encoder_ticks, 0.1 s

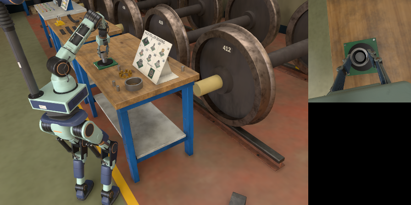R joints 26 54 46 80 -25 41 143, 687 109 950, 26 34 -90, 80 -60 0, 56. Torso joints 373. Base. Camera -1047 -1024 1730, 77 32 -55, 33 -94 -9
2346,2664,2574,2961,1769,2517,3678,56,373,0,0,2048

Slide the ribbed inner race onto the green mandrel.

2352,2671,2584,2964,1752,2516,3687,47,372,0,0,2048
